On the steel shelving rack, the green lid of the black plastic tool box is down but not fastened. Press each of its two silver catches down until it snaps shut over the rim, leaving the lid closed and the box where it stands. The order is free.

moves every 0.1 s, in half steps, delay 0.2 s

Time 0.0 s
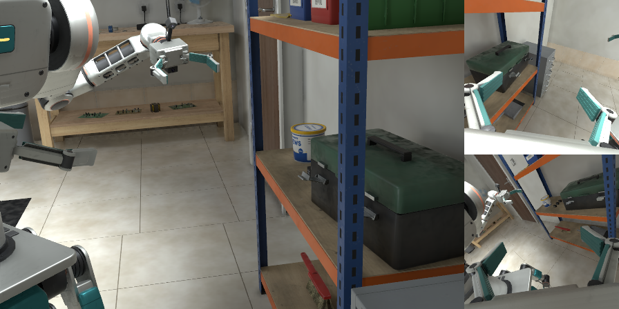C517 R428548446544526586582527450144e331580396 L471550601549530418413508451144e363562638

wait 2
L503502497501502499500
L507504495504504498500
L512508490506506497500
L518510487508508497500
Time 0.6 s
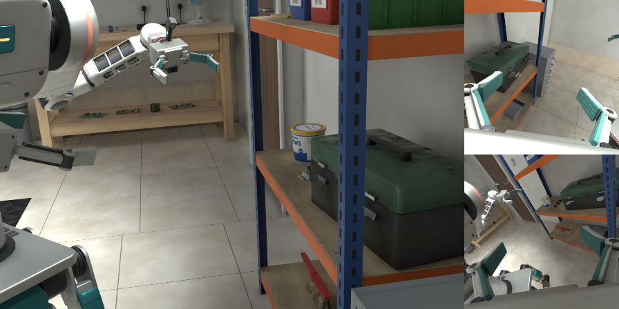C517 R428548446544525586582527450144e331580396 L471550601548530418413508452144e363562638

L523514481513510495500
L527518476517512494500
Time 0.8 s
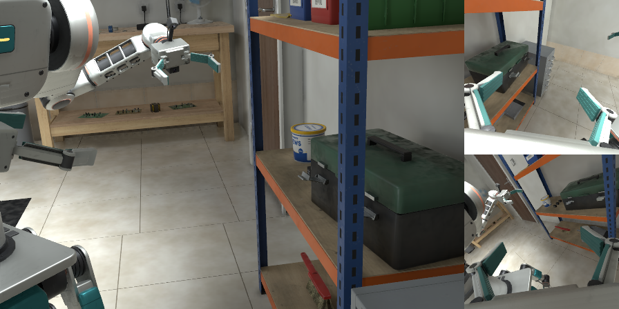C517 R428548446544525586582527450144e331580396 L472550601547531417412510453144e364562639

L531522472519516491500
L534524466521518489500
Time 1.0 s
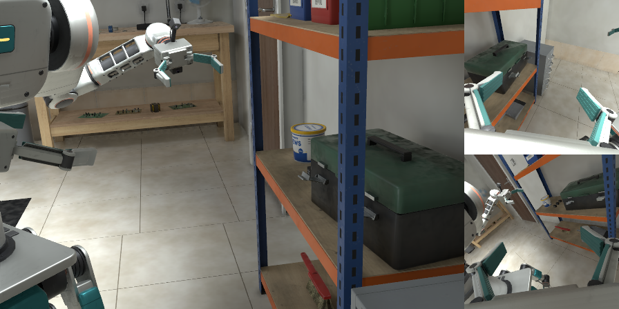C517 R428548446544525586582527450144e331580396 L474551599545533417411512456144e367561641

L540528463524522489500e565488530
L541530459528524488500
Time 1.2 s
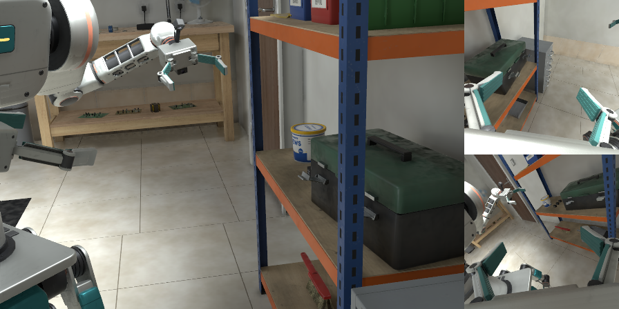C517 R428548446544525586582527450144e331580396 L476553597542537417409517461144e370560643

L542534454531526485500
L543538450532530483500
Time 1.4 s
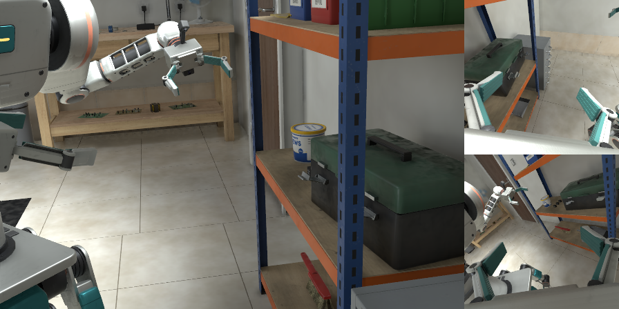C517 R428548446544525586582527450144e331580396 L480556594538541417408522468144e376559646

L543540447535532483500e590472529
L545542446537534480500
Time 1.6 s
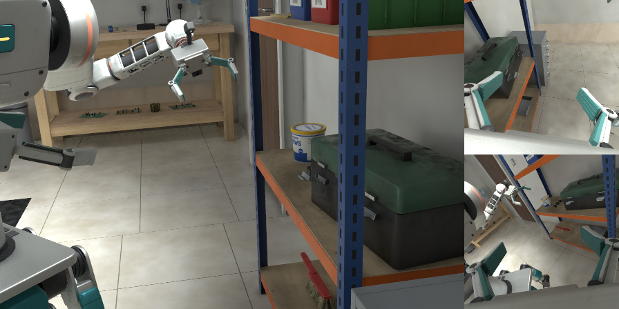C517 R428548446544526586582527450144e331580396 L483558590534547418407529478144e382557649

L543546444540538477500
L542548443541540476500e601454520
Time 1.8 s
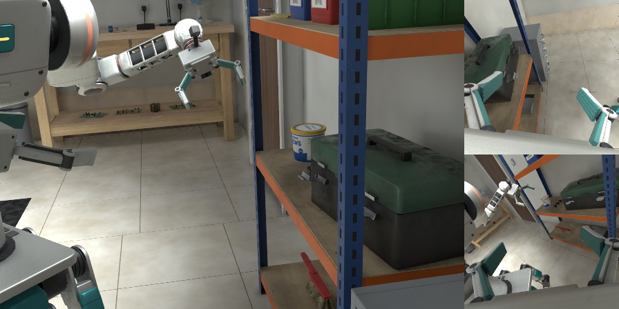C517 R428549446544525586582527450144e331580396 L487562585528553420407535491144e390555652

L540552445543544474500e608452513
L539552446544546473500e612448505
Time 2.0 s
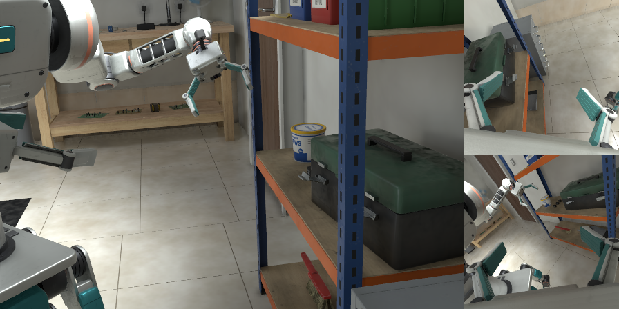C517 R428549446544526586582527450144e331581396 L491566580523561424409541505144e399552654

L537554448544548473500e613446498
L536552449546552471500e612440494
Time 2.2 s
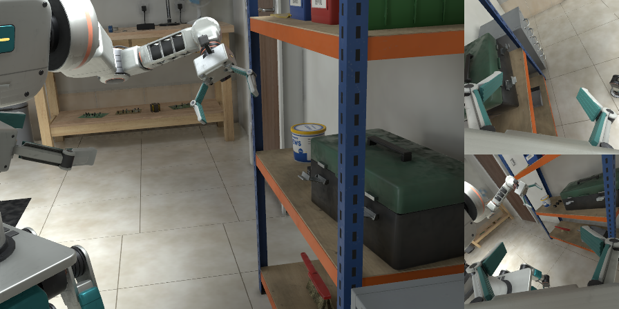C517 R428548446544526586582527450144e331580396 L495570575518568429414546523144e408547655

L535552453547554470500e611438486
L535552459548556468500e611434477
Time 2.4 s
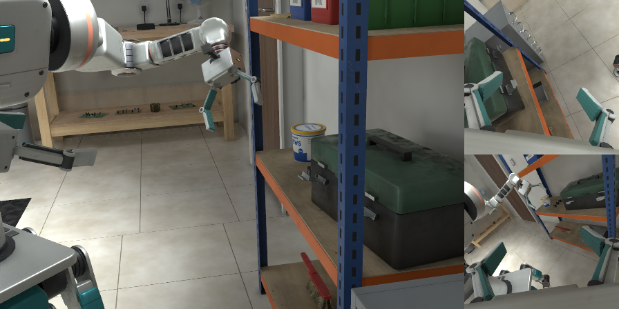C517 R428549446544526586582527450144e331580396 L498575570514576437423549541144e419543655

L534550463548558468500e606432470
L534548469548560468500e605426463
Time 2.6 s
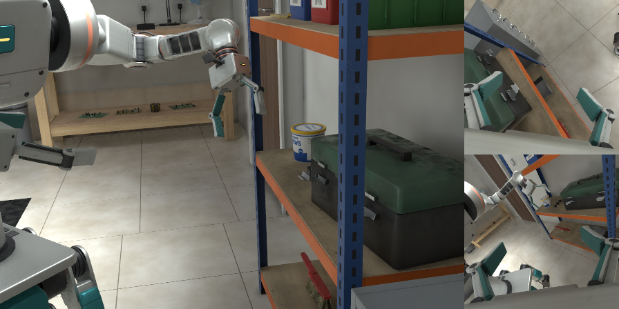C517 R428548446544526586582527450144e331580396 L501580566511583446436548560144e429537654

L537544472547560470500e600424456
L536542476547560470500
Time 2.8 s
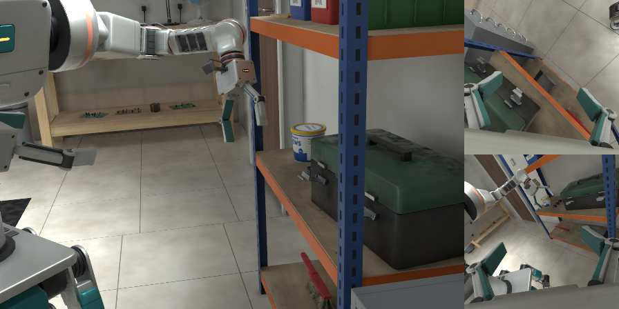C517 R428549446544526586582527450144e331580396 L504585563511589457452543577144e438531652

L539536479547562470500
L539530484547562470500
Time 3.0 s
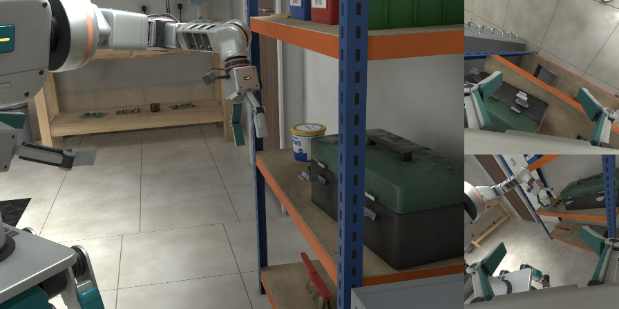C517 R428549446544526586582527450144e331581396 L507589560512594468472534589144e448524648

L540524486547562473500e578430433
L541520488546562474500e571426429
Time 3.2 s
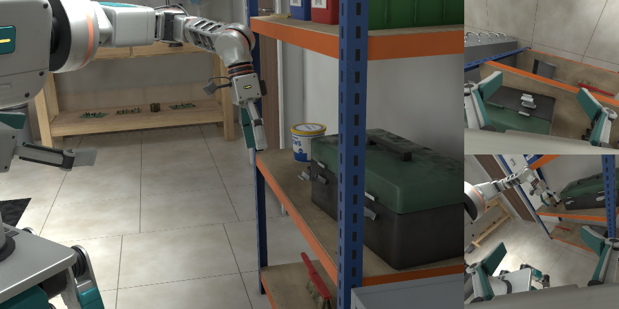C517 R428548446544526586582527450144e331581396 L511592558516596479492523597144e456518643

L542514490546560474500
L542510493544558476500
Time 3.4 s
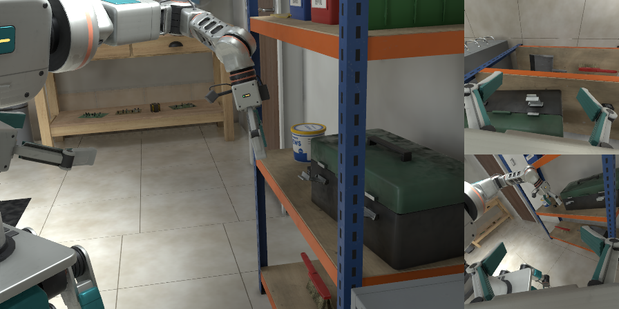C517 R428548446544526586582527450144e331580396 L515595556522597492517505598144e466509634

L544506491543556477500e549438423
L542500493542554478500e541438426
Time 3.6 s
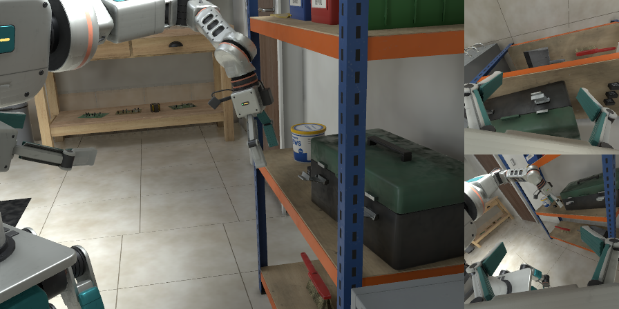C517 R428548446544526586582527450144e331580396 L519596556529596500535489593144e471503627

L541496491540552480500
L539494493538550483500
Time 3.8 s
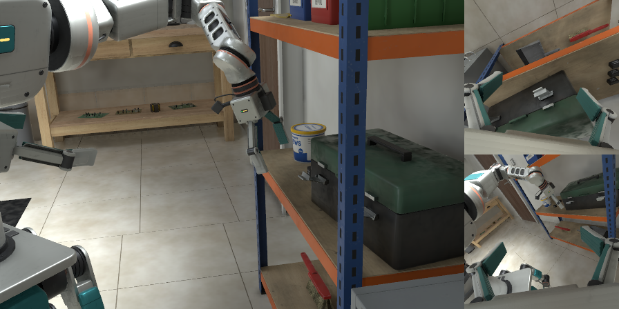C517 R428549446544526586582527450144e331580396 L521597555534594505545478586144e473500624

L538492491536546484500
L535490491535542486500e521456433
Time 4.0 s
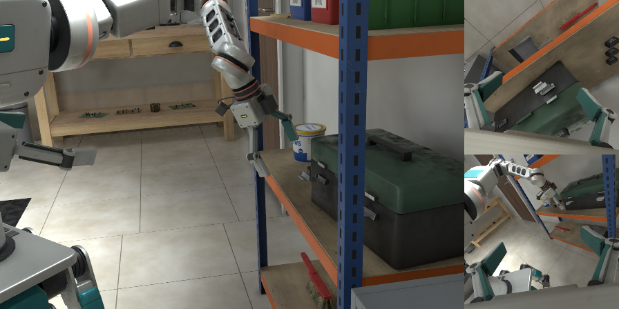C517 R428548446544526586582527450144e331580396 L525596555542590511557465575144e476495617

L532486489532538486500
L529486489528532488500
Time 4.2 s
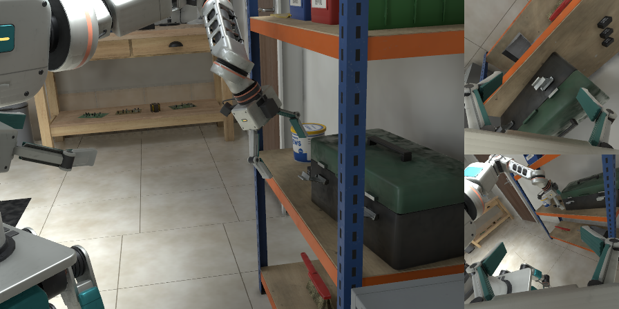C517 R428549446544526586582527450144e331580396 L529596554548587514565455561144e479492612

L525488490524528489500
L521488492521524492500
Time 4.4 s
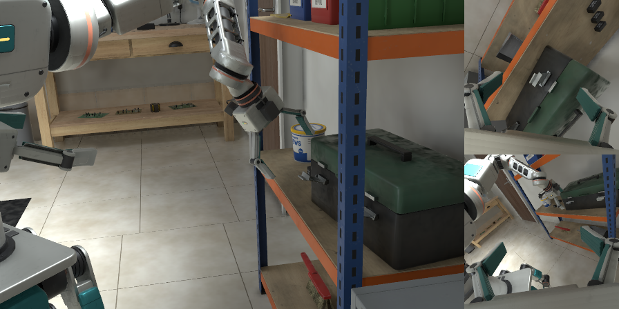C517 R428549446544526586582527450144e331580396 L531595553553583517569446548144e480488606

L517492494518520492500
L514492494514516494500e504484469
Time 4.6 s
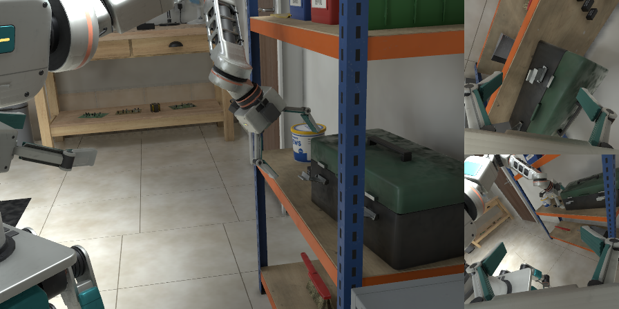C517 R428548446544526586582527450144e331580396 L534594552557580518571440537144e481485602

L511494497510512495500e502486477
L507496498507508498500
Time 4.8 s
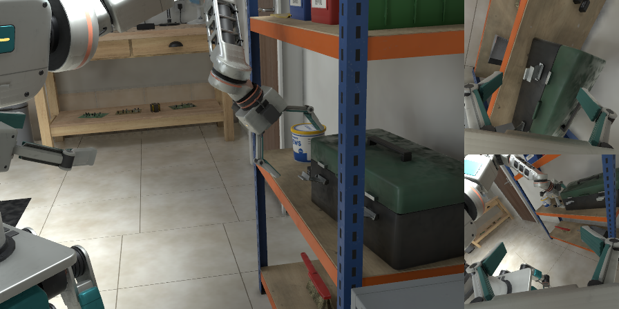C517 R428548446544526586582527450144e331580396 L535593551560578518572437529144e482484598

hold
hold
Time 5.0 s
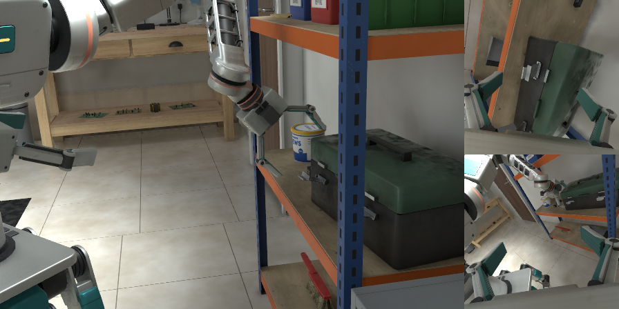C517 R428549446544526586582527450144e331581396 L536592551562576519572435524144e482482596

L500500500
hold
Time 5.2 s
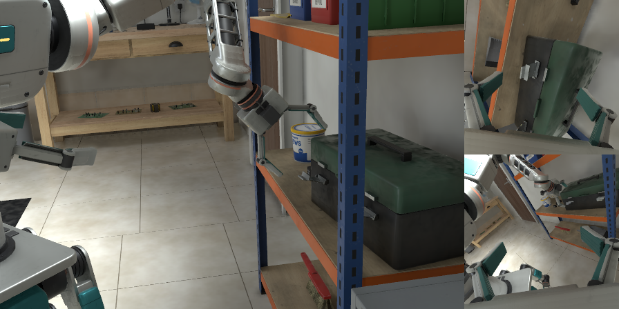C517 R428548446544525586582527450144e331580396 L537592551563575519572434521144e482482595

hold
hold
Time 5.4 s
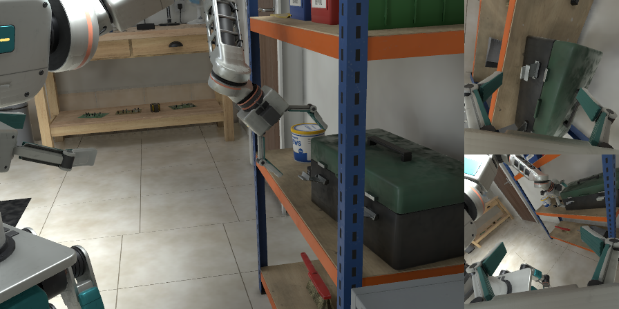C517 R428549446544525586582527450144e331581396 L537592551563575519572434521144e482482595

L516512504e504500487
L530524509e506500479
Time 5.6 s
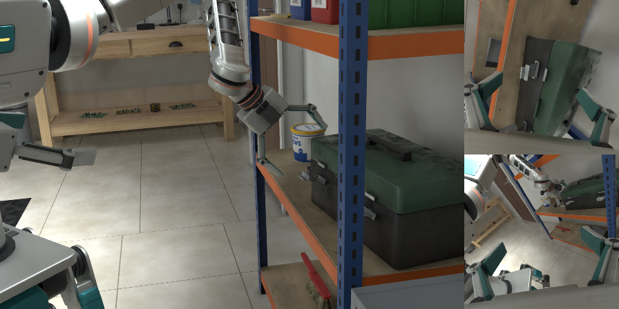C517 R428548446544525586582527450144e331580396 L537592551563575519572434521144e482482595

L540532513
L543532512
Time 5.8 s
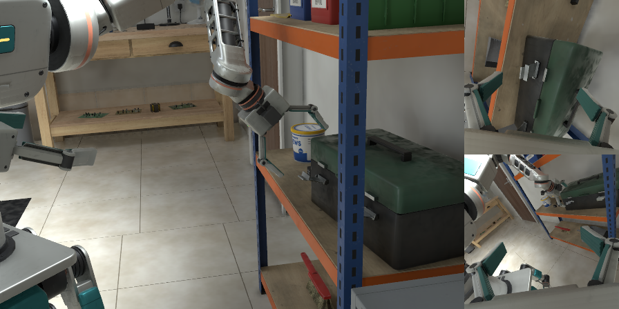C517 R428548446544525586582527450144e331581396 L538593551563575519572434521144e482482595

L543530512
L541526511500500500489
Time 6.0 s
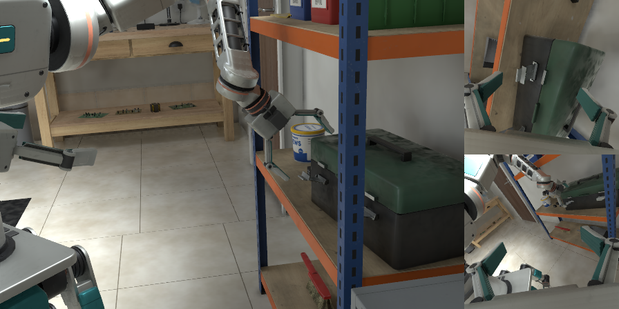C517 R428548446544526586582527450144e331580396 L543597553563575519572434521144e484483592

L539510511e504504490
L536488511500500500472e497482489
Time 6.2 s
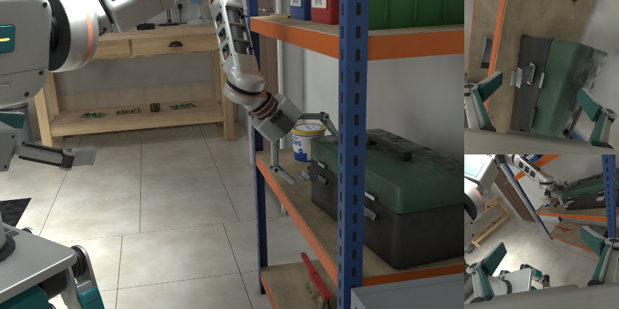C517 R428548446544526586582527450144e331580396 L546599553563576519573434521144e484484592

L530476509497500503500e493476496
L524472506496500507479
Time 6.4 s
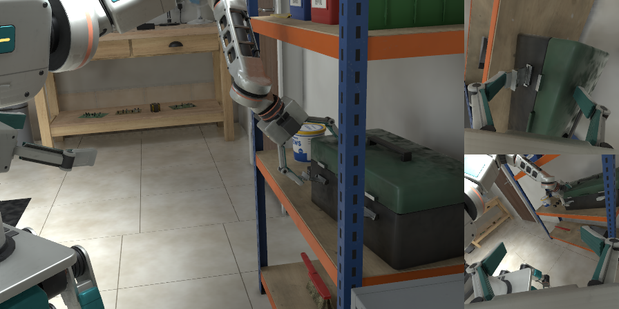C517 R428549446544526586582527450144e331581396 L549600554562576519573435521129e485486591

L513476504496500513500
L504474501495500514477
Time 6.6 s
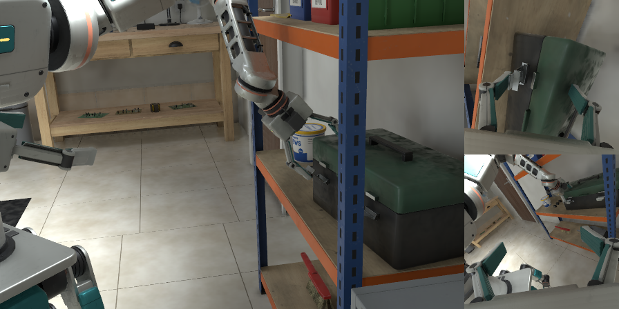C517 R428548446544525586582527450144e331580396 L552597555562576518573435522112e484483590

L494476497496500513500
L486480495496500510480
